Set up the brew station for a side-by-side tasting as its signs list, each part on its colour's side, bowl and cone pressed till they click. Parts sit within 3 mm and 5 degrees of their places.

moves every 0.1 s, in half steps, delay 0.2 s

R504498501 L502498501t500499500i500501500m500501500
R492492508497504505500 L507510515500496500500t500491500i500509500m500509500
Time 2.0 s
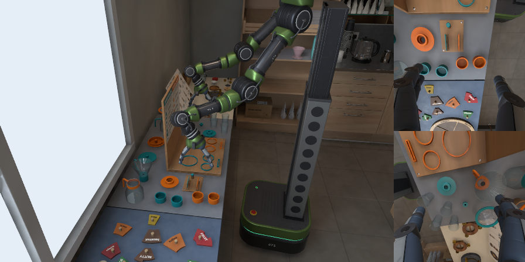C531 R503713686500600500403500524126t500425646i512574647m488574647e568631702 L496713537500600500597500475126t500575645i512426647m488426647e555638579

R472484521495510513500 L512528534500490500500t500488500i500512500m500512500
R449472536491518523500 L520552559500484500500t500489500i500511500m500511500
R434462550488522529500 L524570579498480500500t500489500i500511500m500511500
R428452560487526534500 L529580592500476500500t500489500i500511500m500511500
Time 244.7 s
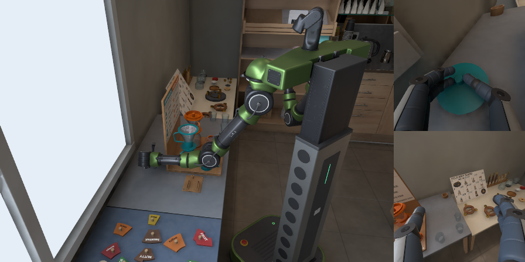C531 R576666709418534546549500587126t500425646i512574647m488574647e643715647 L424758613460542581590534527017t500517644i512483646m488483646e514711548

L502498500t500497500i500504500m500504500
Lt500495500i500505500m500505500
Li500505500m500505500
Lt500495500i500505500m500505500
Lt500499500i500501500m500501500
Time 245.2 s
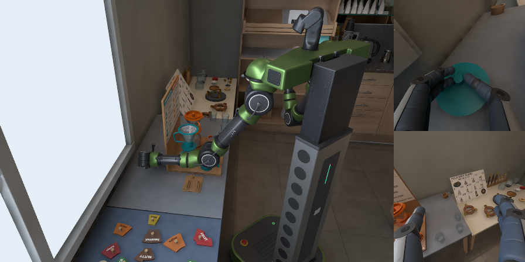C531 R577666709418534546549500587126t500425646i512574647m488574647e643715647 L424758614460543581590534527015t500517645i512484647m488484647e513711549

Lt500495498i500504498m500505498
Lt500490495i500507497m500510496
Lt500486494i500510496m500513495
hold
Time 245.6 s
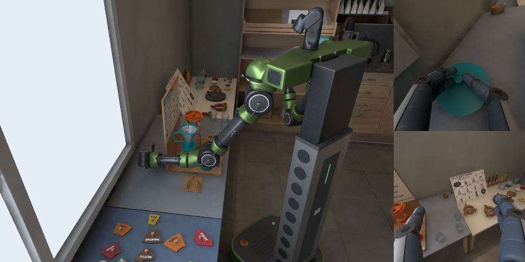C531 R577666709418534546549500587126t500425646i512574647m488574647e643715647 L423758614460543581590534527011t500515645i512488646m488485647e513711549

Lm500514494
Li500503499m500516494
hold
hold
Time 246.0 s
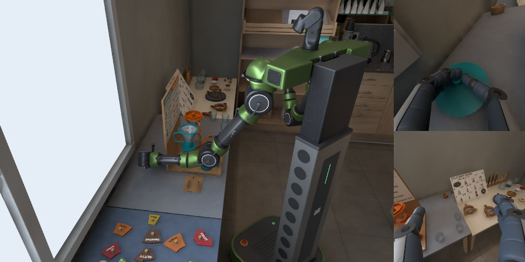C531 R577666709418534546549500587126t500425646i512574647m488574647e643715647 L424758613460542581590534527003t500511644i512497643m488484647e513711549

L502480481500494500500
L501462459500488500500
L501452424500484500500
L503454397500480502500
L505460378500476502500m500518493
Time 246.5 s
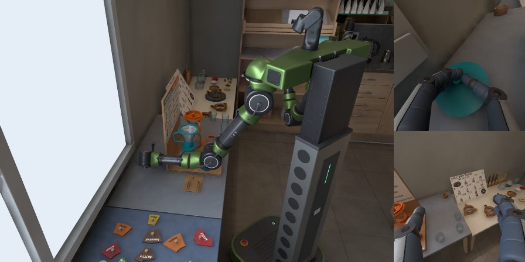C531 R576666709418534546549500587126t500425646i512574647m488574647e643715647 L423754609456543579589534531003t500511644i512498642m488484647e516712547

L506464373500474500500
L508466373500472500500
L508466375500468500500
L512466374500464500500
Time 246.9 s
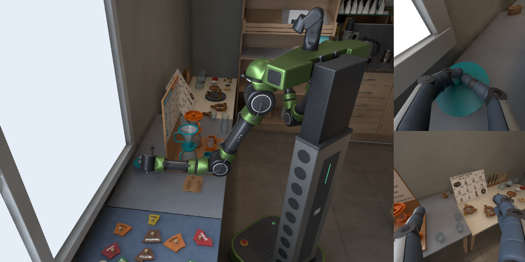C531 R577666709418534546549500587126t500425646i512574647m488574647e643715647 L423747587445543572583534544003t500511644i512498642m488484647e525717540

L514464376500460500500
L518464381500458500500
L520464391500456502500
L521464403500454502500t500491497
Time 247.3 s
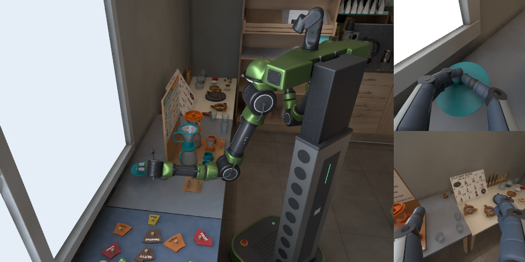C531 R576666709418534546549500587126t500425646i512574647m488574647e643715647 L425741564430543557571534561003t500511644i512498642m488484647e534721536

L523464413500454500500
L524464425500454500500
L526464434500454500500
L526464445500454500500
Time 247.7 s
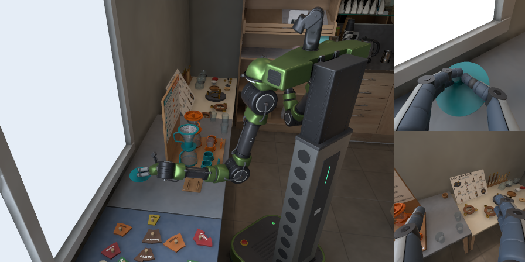C531 R577666709418534546549500587126t500425646i512574647m488574647e643715647 L428735546417543535551534579003t500511644i512498642m488484647e545723535

L528464452500454500500
L530464462500454502500
L532464470499454502500
L532464480498454500500
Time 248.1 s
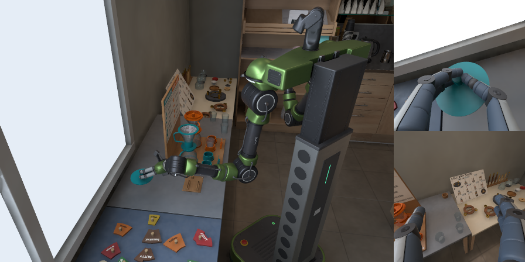C531 R577666709418534546549500587126t500425646i512574647m488574647e643715647 L432729535411543510527534590003t500511644i512498642m488484647e554725537

L534462488500454500500
L536460498500454500500
L538460506500454500500
L543458517500454500500m500519492
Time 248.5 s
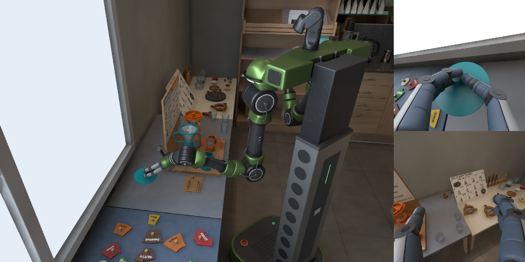C531 R577666709418534546549500587126t500425646i512574647m488574647e643715647 L438722531411543484500535594003t500511644i512498642m488484647e564725540

L545456527500454500500
L548454538500454502500
L551450550500456502500
L557448567500456500500
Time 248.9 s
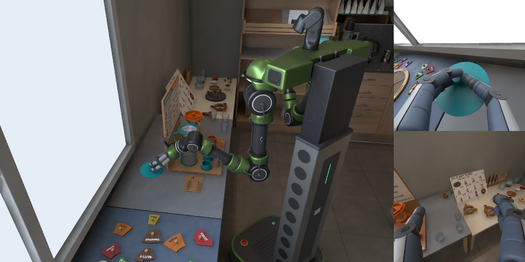C531 R577666709418534546549500587126t500425646i512574647m488574647e643715647 L444716534419544462476535591003t500511644i512498642m488484647e570725540

L562444580500456500500
L564444592500458500500
L566446598500464500500
L565450604500470500500
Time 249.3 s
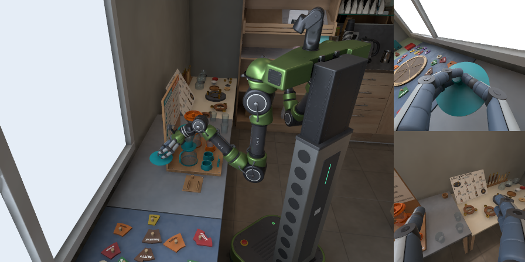C531 R577666709418534546549500587126t500425646i512574647m488574647e643715647 L456705547434543439450535579003t500511644i512498642m488484647e567725538

L562456607502476500500
L561460611502482500500
L559464612500488498500
L557468614500494498500
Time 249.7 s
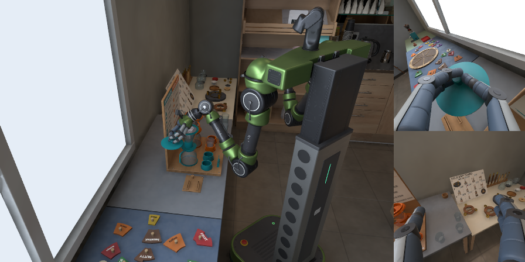C531 R577666709418534546549500587126t500425646i512574647m488574647e643715647 L468696566445543428437534569003t500511644i512498642m488484647e556725547

L556472616
L554482617500506500500
L551496613500514500500
L541518589500520498500t500492497m500519491
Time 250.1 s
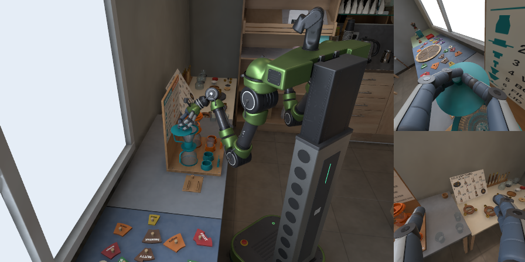C531 R577666709418534546549500587126t500425646i512574647m488574647e643715647 L478691587448543426434535567003t500511644i512498642m488484647e550722561

L530534559501522498500
L515530527501518498500
L506516509
hold
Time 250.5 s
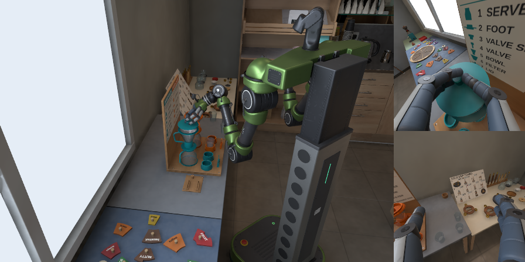C531 R577666709418534546549500587126t500425646i512574647m488574647e643715647 L485694602440543433443535574003t500512645i512498642m488485647e552721567

hold
hold
hold
hold
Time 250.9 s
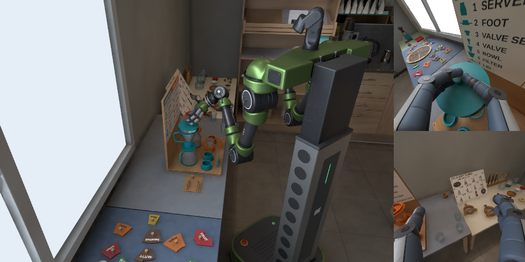C531 R577666709418534546549500587126t500425646i512574647m488574647e643715647 L486696603438544435445535576003t500512645i512498642m488485647e553721565

L499498496
L499498494
hold
hold
hold
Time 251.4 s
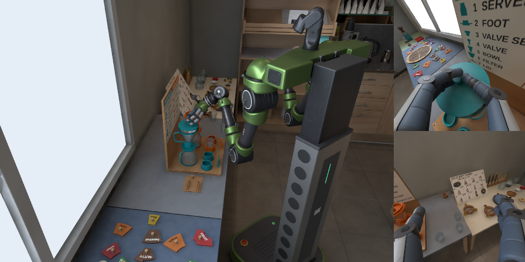C531 R577666709418534546549500587126t500425646i512574647m488574647e643715647 L485696603438544435445535576003t500512645i512498642m488485647e553721565

L500508498498500500500
L500516498494500499500
L500520498
L500520498
L500520498
